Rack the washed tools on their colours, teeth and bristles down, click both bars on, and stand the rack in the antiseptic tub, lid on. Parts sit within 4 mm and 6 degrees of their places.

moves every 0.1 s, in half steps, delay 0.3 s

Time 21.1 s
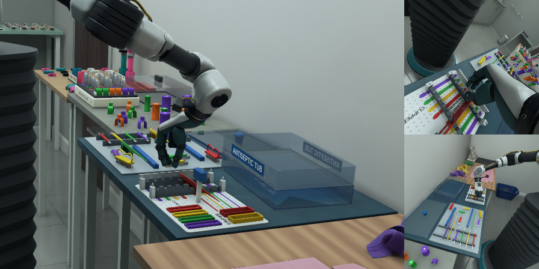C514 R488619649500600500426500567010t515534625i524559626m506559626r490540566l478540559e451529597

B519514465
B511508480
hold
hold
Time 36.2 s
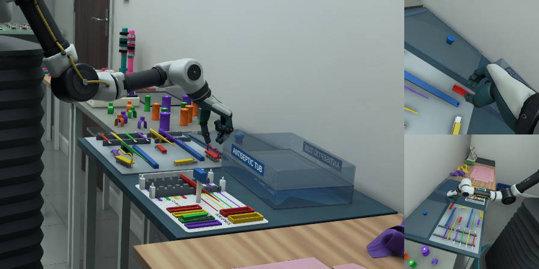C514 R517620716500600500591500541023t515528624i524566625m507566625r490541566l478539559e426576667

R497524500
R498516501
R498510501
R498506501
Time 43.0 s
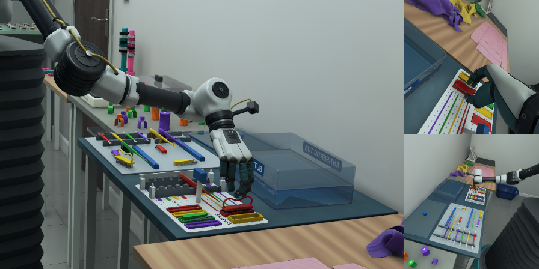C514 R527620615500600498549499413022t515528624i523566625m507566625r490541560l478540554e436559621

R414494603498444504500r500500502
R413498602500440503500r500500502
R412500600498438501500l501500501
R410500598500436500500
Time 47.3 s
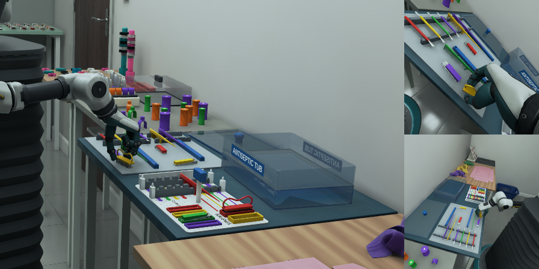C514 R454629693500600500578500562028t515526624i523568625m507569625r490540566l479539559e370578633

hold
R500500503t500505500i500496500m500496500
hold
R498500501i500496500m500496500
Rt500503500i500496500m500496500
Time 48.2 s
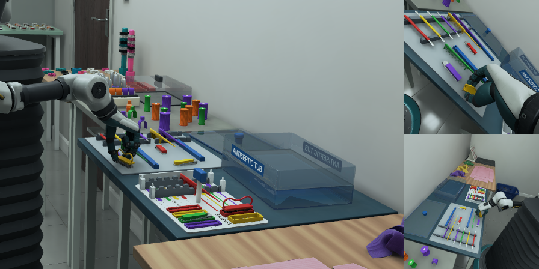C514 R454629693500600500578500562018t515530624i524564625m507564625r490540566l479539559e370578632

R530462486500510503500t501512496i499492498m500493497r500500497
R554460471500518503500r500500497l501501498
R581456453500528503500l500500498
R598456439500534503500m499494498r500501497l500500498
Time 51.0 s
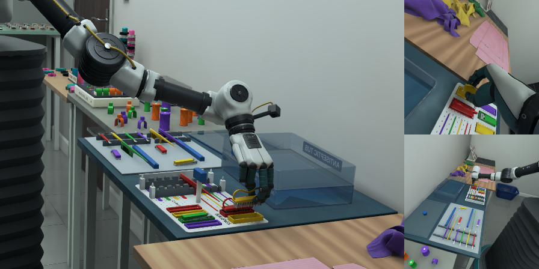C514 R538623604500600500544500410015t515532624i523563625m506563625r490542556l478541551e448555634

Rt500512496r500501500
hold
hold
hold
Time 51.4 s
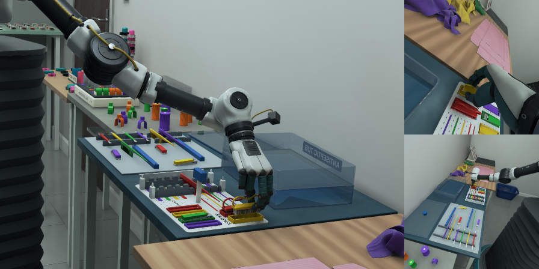C514 R538625604500600500544500410015t515532624i523563625m506563625r490542556l478541551e449555636

hold
R494492502
R493492501
hold
R494494499
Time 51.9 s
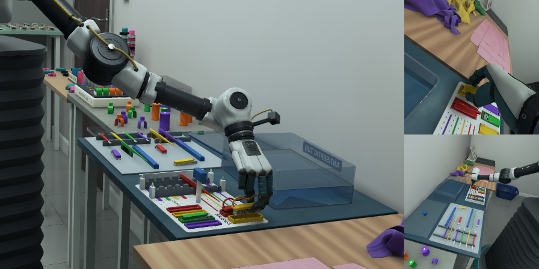C514 R538625604500600500544500410015t514532624i523562625m506563625r490543556l478541551e448555636

hold
hold
R496498501
R496504501499502498500
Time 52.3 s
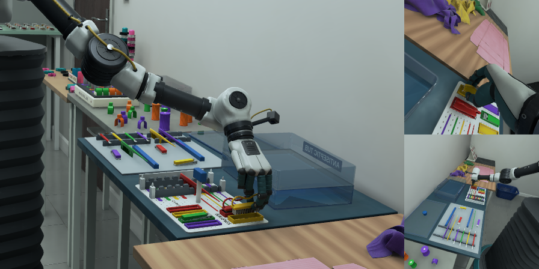C514 R538625604500600500544500410015t514532624i523562625m506563625r490543556l478541551e448555635

R495510504
R495512504
R495508504500500497500
R496504501
R494500499
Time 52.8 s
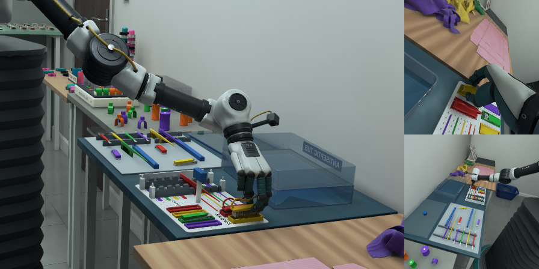C514 R538627604500600499543499410015t514532624i523562625m506563625r490543556l478541551e448555636

R496498501500500500500
hold
hold
hold
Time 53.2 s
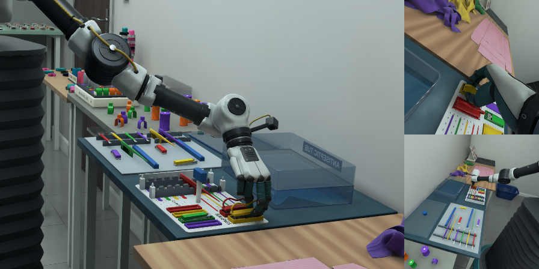C514 R538629604501600499543499410015t514532624i523562625m506563625r490543556l478541551e449555638

Rt501509498i500495499m500495499
R493496501t500503499i500498499m500498499
Rt500499500i500501500m500501500
Rt500498500i500503500m500503500
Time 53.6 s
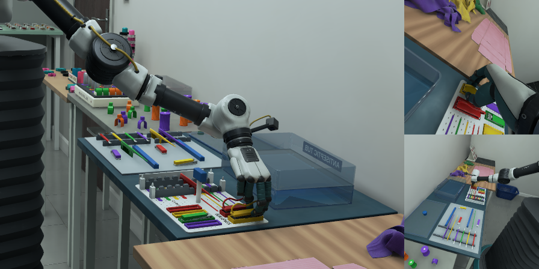C514 R538629604501600499543499410015t514532624i523562625m506563625r490543556l478541551e449555639

R496488501m500502500
R498478504
R498456517498500501500t501499500r500499502l500499501
R500440537498500504500t501498500i500501500r500499504l500499503
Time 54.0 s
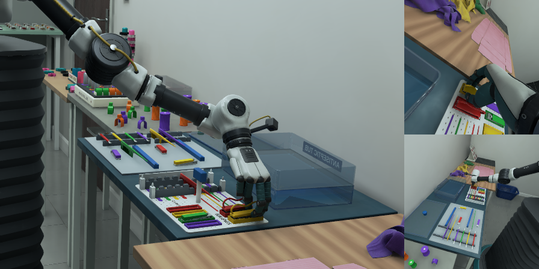C514 R538629604501600499543499410020t514530624i524565625m506565625r490543556l478541551e449555638

R493438563498490504500m500501500r500497505l500500505
R484448587501480504500r500499506l500500504
R475462594501472502500
R469474588503468500500r500501503l500500502
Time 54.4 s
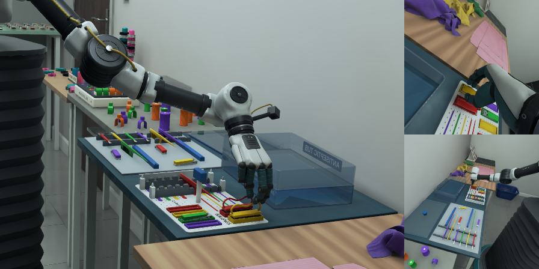C514 R538620610500600498545499410022t515528624i524566625m506566625r490541560l478540554e446556633

R470490570503468500500r500500502
R474498550503474500500r500500502
R483502530502484499500l501498503
hold
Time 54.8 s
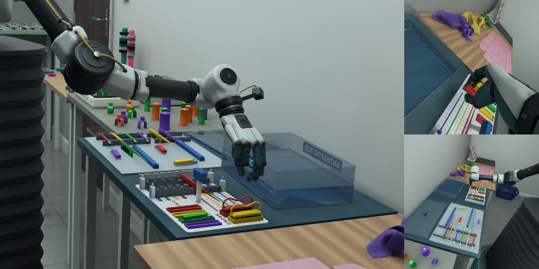C514 R533615627499600499562500421023t515528624i524566625m506566625r490541564l478541557e439560626

R498498504l501500501
Rl501500500
hold
hold
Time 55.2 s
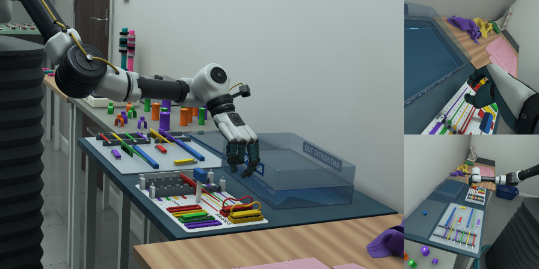C514 R531616631500600500567500426023t515528624i524566625m506566625r490541566l479539560e436561625

hold
hold
R501498502
hold
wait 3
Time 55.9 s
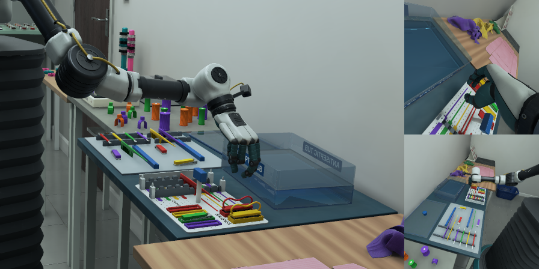C514 R532616631500600500567500426023t515528624i524566625m506566625r490541566l479539559e437561625

R497496500 B496507503
B491519507
B484531511
B480540514
B478544516
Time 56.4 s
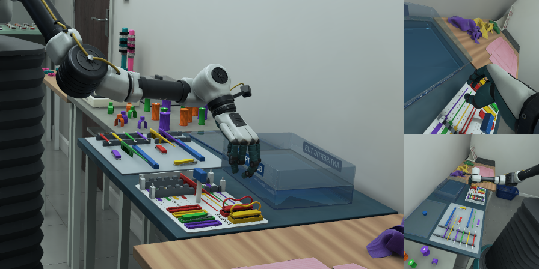C514 R532616631500600500567500426023t515528624i524566625m506566625r490541566l479539559e436561626

B479543515
B481536513
B487525509
B494512505
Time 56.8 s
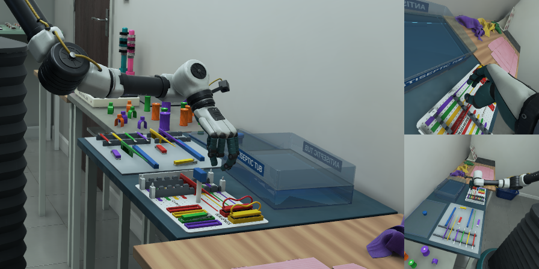C514 R514615647500600499571499429023t515528624i524566625m506566625r490541566l479539559e418561637

hold
hold
hold
hold
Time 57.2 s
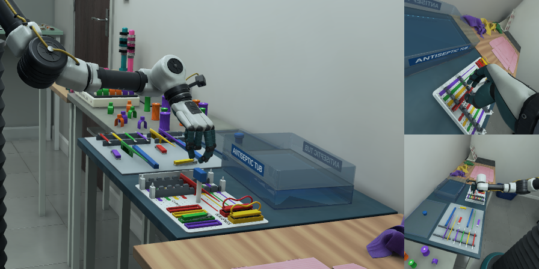C514 R505615653500600500572500431023t515528624i524566625m506566625r490541566l479539559e412561642

hold
hold
hold
hold
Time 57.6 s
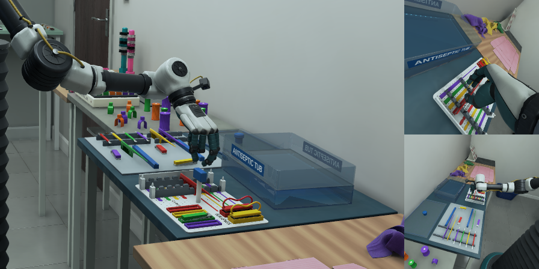C514 R508616653500600500572500431023t515528624i524566625m506566625r490541566l479539559e413561641

hold
hold
R493494514500496500500t500502500i500497500m500497500
R488490529500492500500t500503500i500495500m500496500
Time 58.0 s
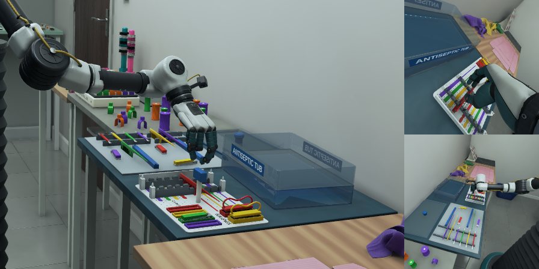C514 R507616653500600500572500431023t515528624i524566625m506566625r490541566l479539559e413561641

R480490554500484500500m500496500
R475490576500476500500t500503500i500497500m500496500
R468494602500468500500
R462494620500462500500i500498500m500499500
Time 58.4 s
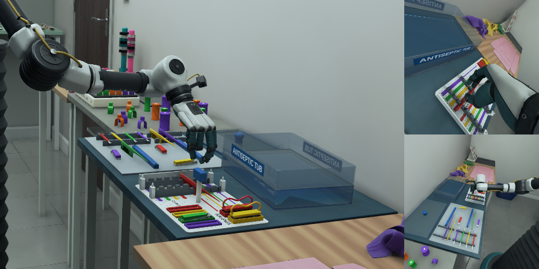C514 R506615657500600500575500433018t515530624i524562625m506563625r490541566l479539559e411562642

R458498631501458502500t501506499i499496499m500497499r500500498l500500498
R457498632501458502500t500501500i500499500m500499500r500499500l499500500
R458500631501458502500t501505499i500498499m500497499r500500499l500500499
R458502631500458500500t500498501i501502501m500502501r500500501l500500501
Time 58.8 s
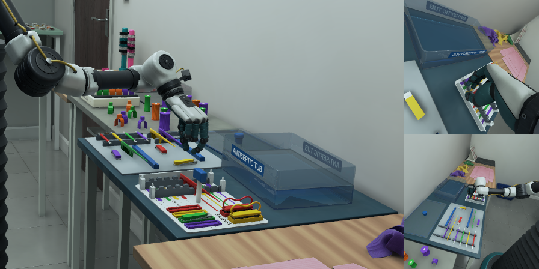C514 R499614677500600499588500452013t515532624i524560625m506560625r490541566l479539559e406569651

R459504628500458500500
R457504630501458502500
R459504628501458502500i500501500
R459506628503458500500
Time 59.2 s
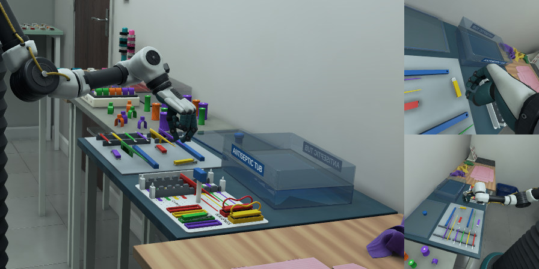C514 R491615703499600499598501479009t516535624i524559625m506559625r490540565l479539559e399576667

R457508630503458500500
R459510626500460500500
R464508616500464500500
R467508601500468500500
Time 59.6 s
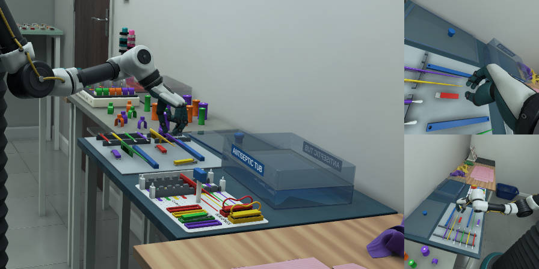C514 R484617729498600500600502508012t515533624i524560626m506561626r490540566l479539559e393578684

R473508580501474502500
R478508560501480502500
R483506543502486499500
R489504527502490499500
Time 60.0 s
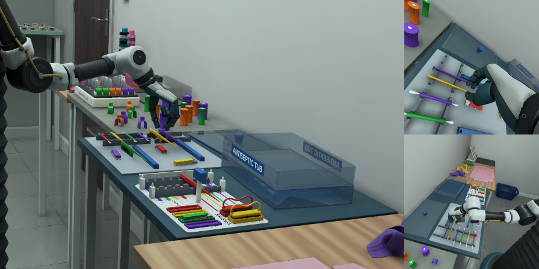C514 R477619751498600498595502532012t515533624i524560626m506561626r490540566l479539559e390575698

R493502514
hold
hold
hold
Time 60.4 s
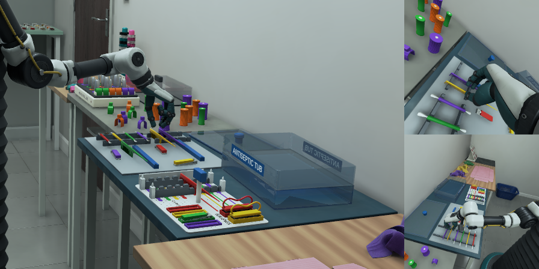C514 R474621760498600499591502541012t515533624i524560626m506561626r490540566l479539559e390574701

hold
hold
hold
R496496498
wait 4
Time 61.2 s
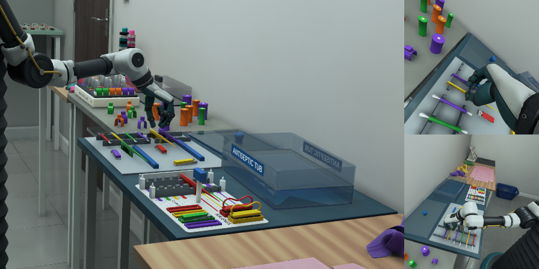C514 R474621760498600499591502541012t515533624i524560626m506561626r490540566l479539559e389574701

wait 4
R497502500
R497508500
R496516498
R496518498
R496516498
R497512500
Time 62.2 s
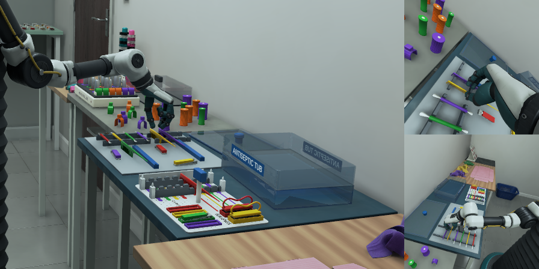C514 R474622759498600499591502541012t515533624i524560626m506561626r490540566l479539559e389574701

R497506500
R497502500
hold
R497498500
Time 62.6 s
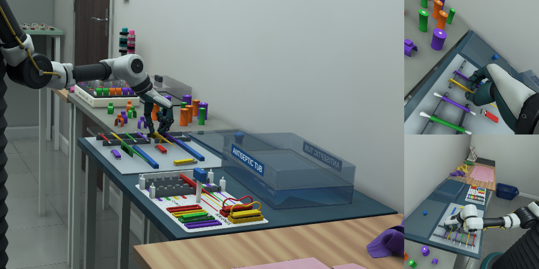C514 R474626759498600499591502541012t515533624i524560626m506561626r490540566l479539559e389574701

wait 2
R498498501t500505500i500494500m500495500
hold
Rt500505500i500494500m500494500
R497496500t500505500i500494500m500494500
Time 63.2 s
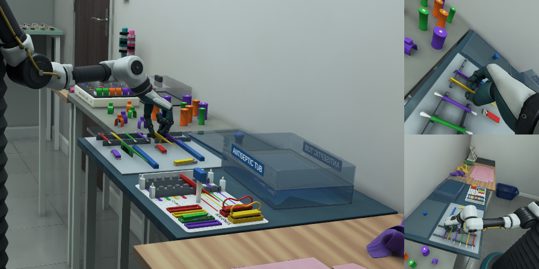C514 R474627759498600499591502541012t515533624i524560626m506560626r490540566l479539559e389574701

Rt500501499i499497499m500499499
R497496500t500505498i499497498m500498498
R497486500t501510496i498496497m500497497r500500497l500500498
R497472497t501513496i499497498m500496498l501500497
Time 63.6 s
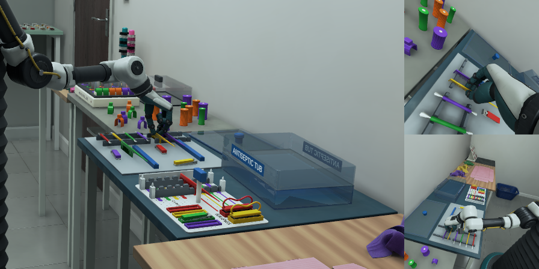C514 R474627759498600499591502541001t515538625i525554627m506554626r490540566l479539559e389574701

R503456479i499496497r500500497
R511452454t501512496i499494497m499495498r500500497l501501497
R523458418
R530470392500498500500r499500497l500500498
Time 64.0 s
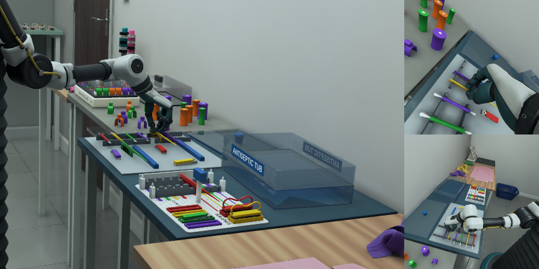C514 R474625759498600499591502541000t515539624i523553626m506553624r490540563l479539558e389574701

R534482375r499500497l500500498
R535486374
R537488375r500501498l500501498
R537490375
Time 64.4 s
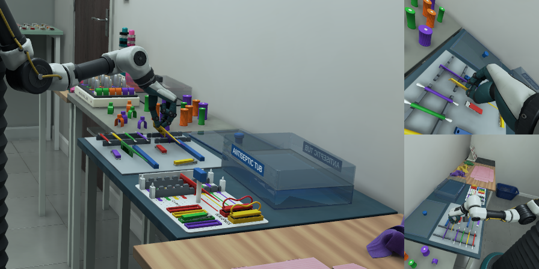C514 R479617742498600499591502542000t515539624i524554625m506554625r490540560l479540554e393578683

R535492374
R535492374500498497500r500501499l500501499
R535494374
R535496374
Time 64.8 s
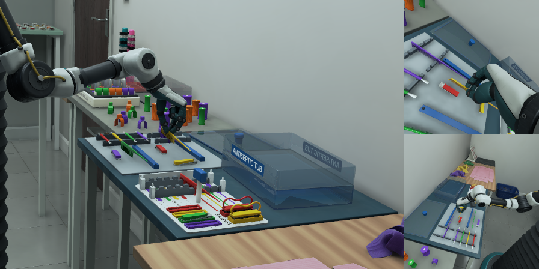C514 R487616717498600499591502542000t515539624i524554625m506554625r490541557l478541552e401574657

R537496375r500501499
R537498375
R538500374
R537502375
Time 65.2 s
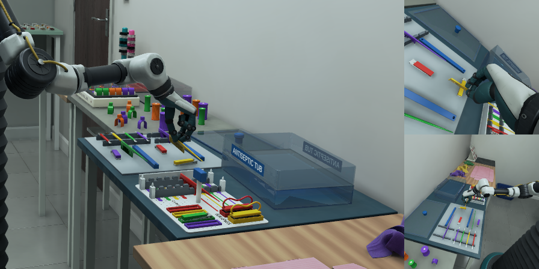C514 R494615691499600500590501543000t515539624i524554625m506554625r490542557l478541551e407560632

R533502389
R527504404
R521508425500498497500
R517510442
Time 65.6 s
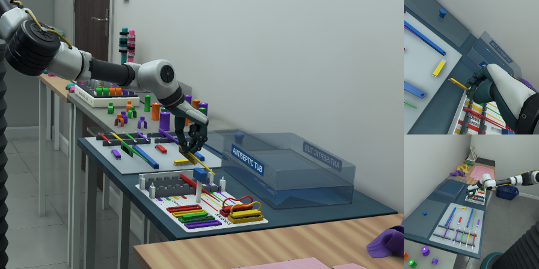C514 R502616666499600500590501543000t515539624i524554625m506554625r490542556l478542551e411543619

R509514461
R503512479
R498508494
R498500501
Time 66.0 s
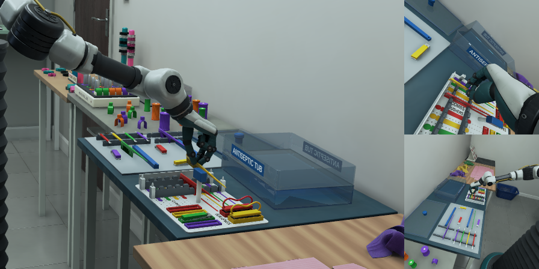C514 R506618651500600500590499544000t515539624i524554625m506554625r490542556l478542551e413539617

Rt502511497m500494497
hold
hold
hold
